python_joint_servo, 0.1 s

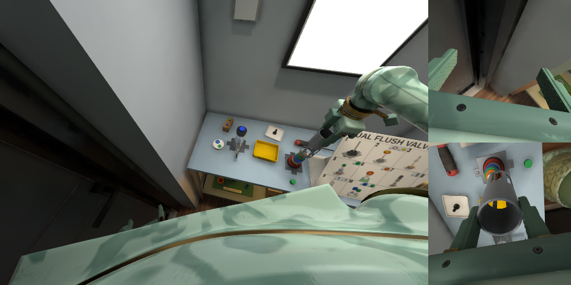R joints -26 73 26 121 115 -117 -2, 294 -456 256, 0 0 -100, -90 44 0, 51. L joints -43 19 -23 113 -51 -48 -83, 211 242 24, 76 20 -61, 25 -97 0, 110. Torso joints 496. Base. Camera 92 -14 670, 53 -11 -84, -21 -98 0
right.servo_j([-0.453, 1.277, 0.446, 2.119, 2.001, -2.034, -0.030])
right.gripper.move(0.051)
left.servo_j([-0.753, 0.328, -0.408, 1.978, -0.899, -0.839, -1.452])
left.gripper.move(0.110)
torso.move(0.496)
base.move(0.000, 0.000, 0.000)

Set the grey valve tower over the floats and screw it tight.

right.servo_j([-0.380, 1.287, 0.331, 2.032, 1.941, -1.958, -0.124])
right.gripper.move(0.042)
left.servo_j([-0.754, 0.329, -0.408, 1.978, -0.900, -0.838, -1.450])
base.move(0.000, 0.000, 0.001)
